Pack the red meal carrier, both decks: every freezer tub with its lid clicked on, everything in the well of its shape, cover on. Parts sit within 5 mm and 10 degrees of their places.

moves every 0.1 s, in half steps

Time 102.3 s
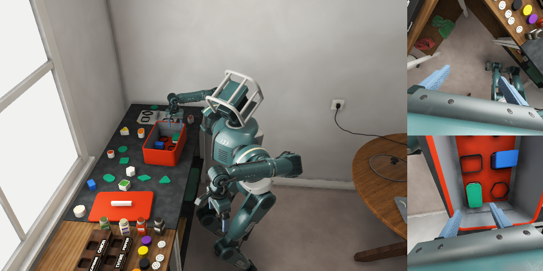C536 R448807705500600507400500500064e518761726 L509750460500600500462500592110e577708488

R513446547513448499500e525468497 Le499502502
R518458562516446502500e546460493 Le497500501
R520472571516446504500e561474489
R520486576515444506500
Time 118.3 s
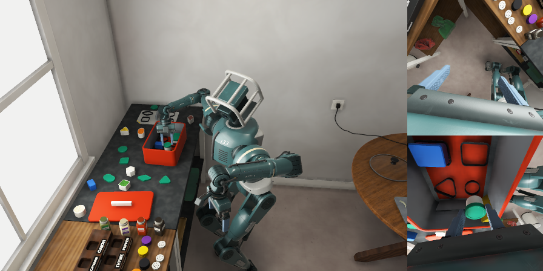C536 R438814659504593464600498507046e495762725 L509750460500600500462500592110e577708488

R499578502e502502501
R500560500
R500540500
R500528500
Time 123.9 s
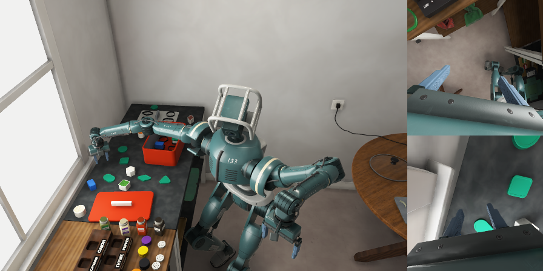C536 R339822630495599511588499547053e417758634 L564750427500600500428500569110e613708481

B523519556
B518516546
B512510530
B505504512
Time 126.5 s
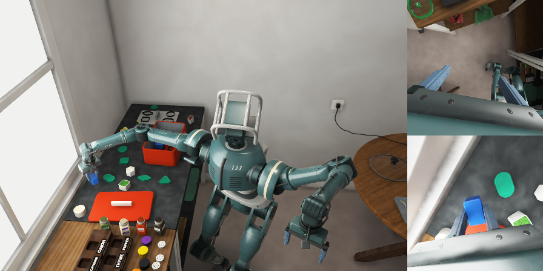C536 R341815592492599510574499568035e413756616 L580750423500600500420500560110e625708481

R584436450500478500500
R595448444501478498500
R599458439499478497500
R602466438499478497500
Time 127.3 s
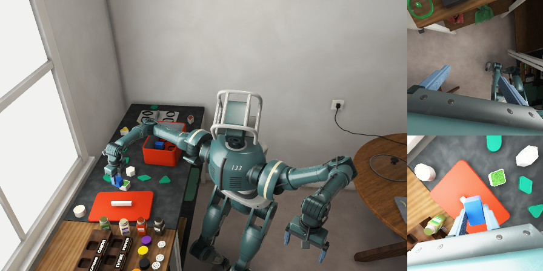C536 R384800567488599507547500588035e421757630 L580750423500600500420500560110e625708481

R605490435499476497500
R607492436501476498500
R607494436502478496500
R602496436499478497500
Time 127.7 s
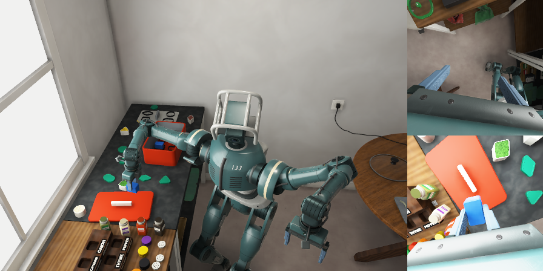C536 R407798553488599505532499595035e418756625 L580750423500600500420500560110e625708481

R596498440499478497500e473480450 Le500500500
R590500444501480498500
R582498450501484498500
R555500467501490498500
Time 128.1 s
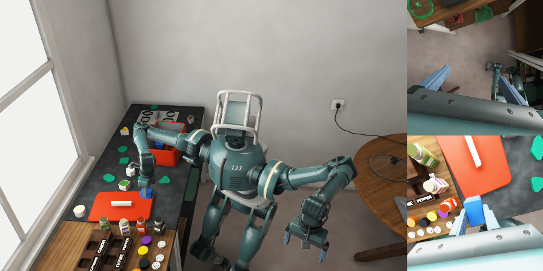C536 R425797542487599503518499598035e412751613 L580750422500600500420500560110e625708481

R521500487499496497500
R503500499499498497500
R500500500
hold
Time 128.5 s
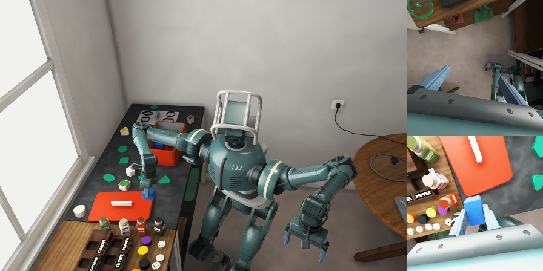C536 R426797542488599503517499599035e411751611 L580750423500600500420500560110e625708481

B497498500
B492495500
R499500502 B485491500
B478487500
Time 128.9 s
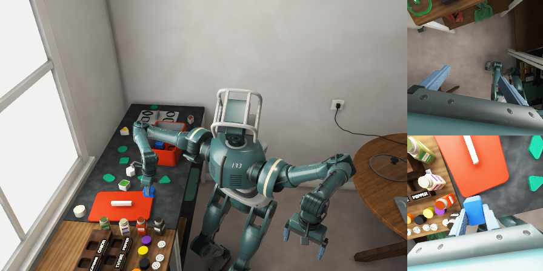C536 R427797547488599503517499599035e411751615 L580750428500600501420500560110e625708485

B471483500
B465480499
B460477499
B456474500
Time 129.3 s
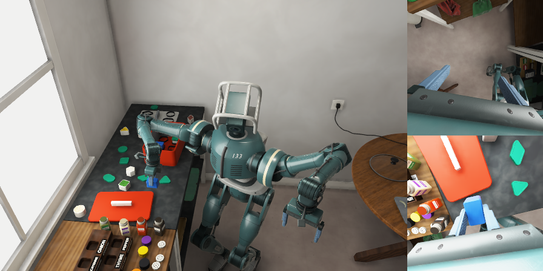C536 R429797565488599503517499598035e414751632 L582750446500600501420500560110e627708502

B451471500
B447469500
B444467500
B442465500
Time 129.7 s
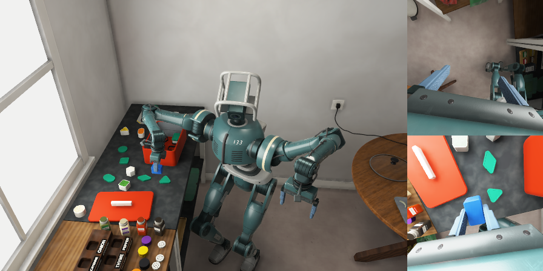C536 R432797593488599503517499598035e416751659 L585750473500600500420500560110e630708528

B440465499
B439465499
B439464500
B440464500
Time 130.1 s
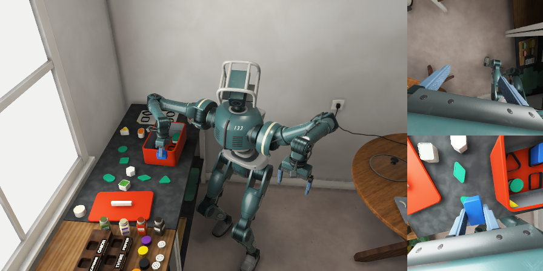C536 R435797624488599503517499598035e420751690 L589750504500600500420500560110e633708559

B442465499
B444467499
B447469500
B451471500
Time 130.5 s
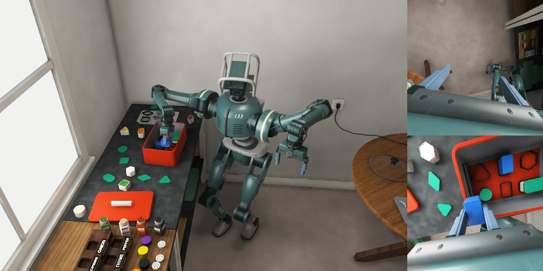C536 R438797652488599503518499598035e423751718 L591750532500600500420500561110e636708588

B455473500
B460476500
B465480500
B471483500
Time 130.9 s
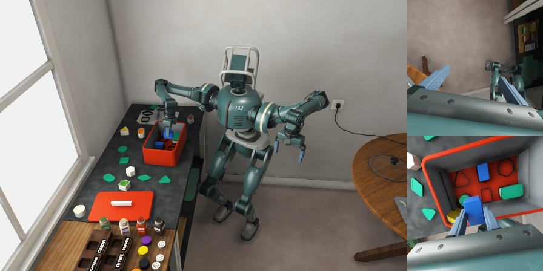C536 R440797672488599503518499598035e425751739 L593750552500600500420500561110e638708608

B477487500
B484490500
B490494499
hold
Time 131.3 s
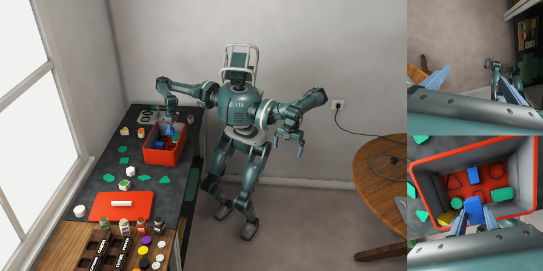C536 R441797679488599503518499598035e426751748 L594750559500600500421500561110e639708617

hold
hold
hold
hold
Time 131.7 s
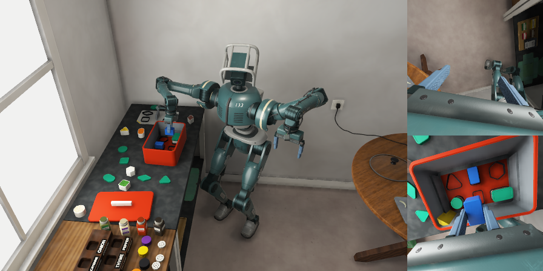C536 R441797679488599503518499598035e426751748 L594750559500600500421500561110e639708617

R507510509500502500500
R514526519500504500500
R511550515
R504572506
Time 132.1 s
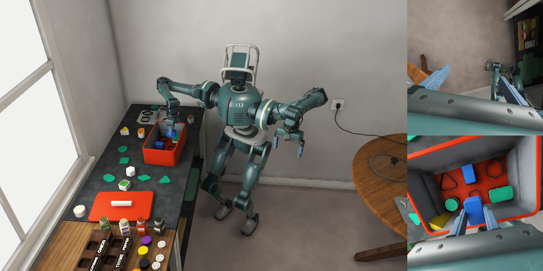C536 R443806681488599503519499598035e427753751 L594750559500600500421500561110e639708617

R500588500
R500590500
R500578500
R500560500
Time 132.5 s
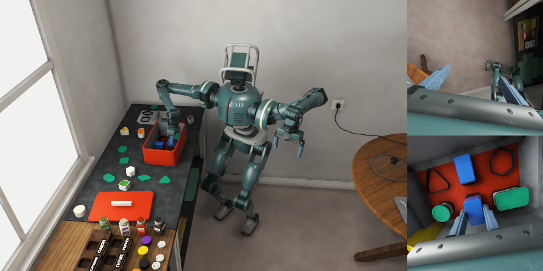C536 R443824682488599503520499598035e427757750 L594750559500600500421500561110e639708617

R500540500
R500528500
R500522500
R500520500
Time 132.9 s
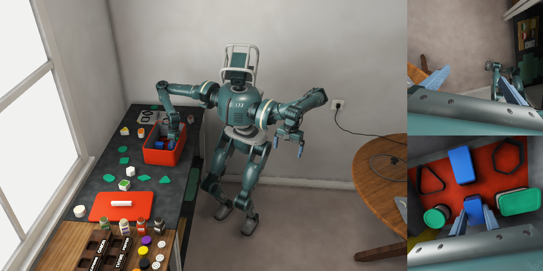C536 R443830681488599503519499598035e426759749 L594750559500600500421500561110e639708617

R500514500
hold
hold
R500502500500500500514
hold
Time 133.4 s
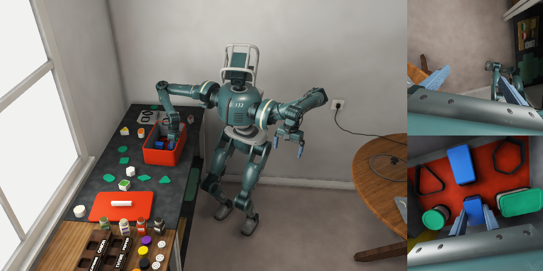C536 R443830681488599503519499598035e426759749 L594750559500600500421500561110e639708617

hold
R500498500
hold
hold
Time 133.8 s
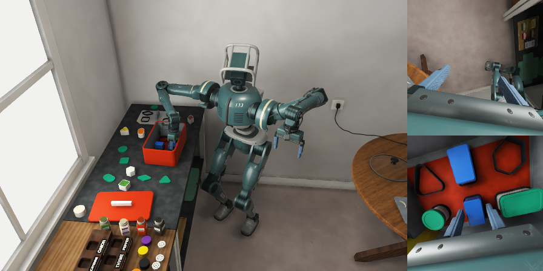C536 R443831681488599503519499598049e426760749 L594750559500600500421500561110e639708617

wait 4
R501500498
hold
hold
hold
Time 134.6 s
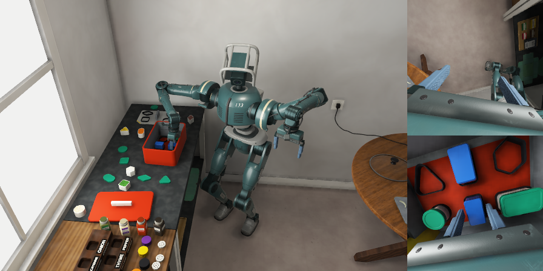C536 R443831681488599503519499598049e426760749 L594750559500600500421500561110e639708617

R500466500
R501430498499496497500
R501402492500494496500e503472508 Le500500500
R500394480500494496527e496470488
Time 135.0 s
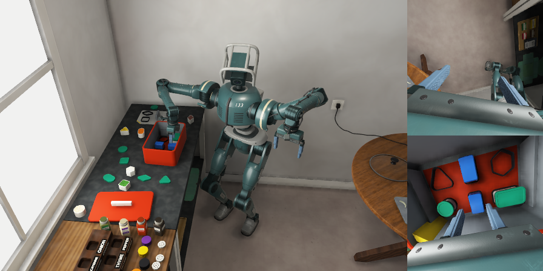C536 R443814680490599502517500599049e427756751 L594750559500600500421500561110e639708617

R494418441500494496500e483470443
R490454400500492496500e473474398
R486480377500492496500e476478380
R488496374499494497500
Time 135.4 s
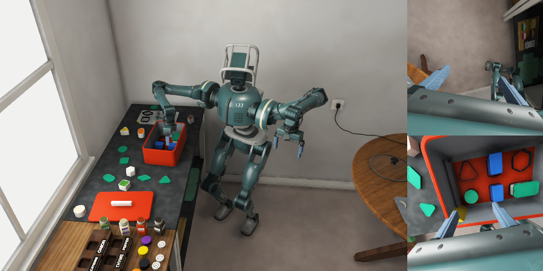C536 R441805658493600502511499599076e423750732 L594750559500600500421500561110e639708617

R488500374499494497500
R486500373499494497500
R486502373499492497500
R486506373497492497500
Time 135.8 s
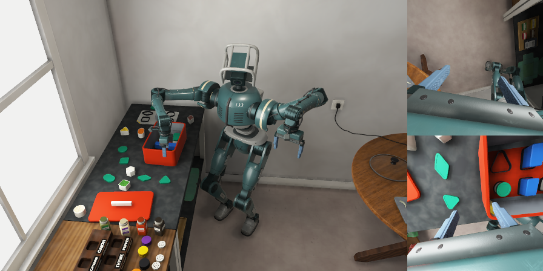C536 R438805631496600502506499600076e424750706 L594750559500600500421500561110e639708617

R487516375497494497500
R487532386499494497500
R491566423499494497500
R495598465499494497500e516542468
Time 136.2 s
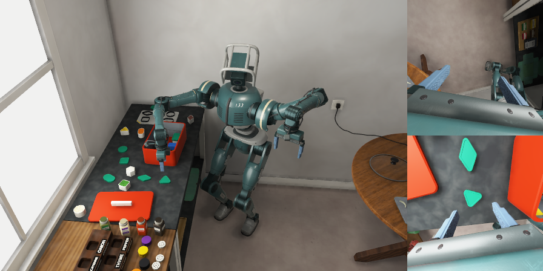C536 R436815611499600502502499600076e431754685 L594750559500600500421500561110e639708617

R496596490499494497500
R499572497498496499500
R500538500
R499512502
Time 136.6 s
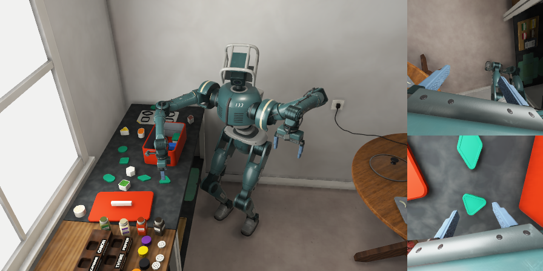C536 R436828610500600501499499600076e432761683 L594750559500600500421500561110e639708617

hold
hold
R500530500
R500558500500498500500
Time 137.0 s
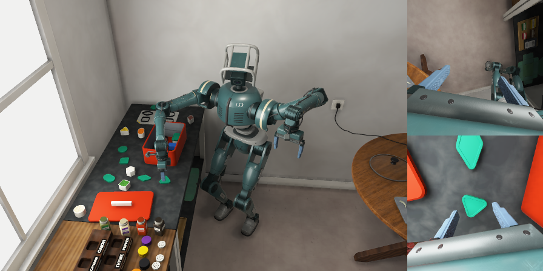C536 R436832610500600501499499600076e432762683 L594750559500600500421500561110e639708617

R500556500
R500534500500500500460
R500518500500500500460
R500508500500500500460
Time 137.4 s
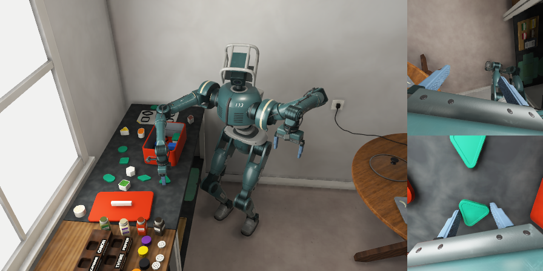C536 R436839610500600501498499600062e433766682 L594750559500600500421500561110e639708617

R500504500500500500460
R500502500500500500460
R500502500500500500490
R500502500500500500490
R500502500500500500490
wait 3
R500468500
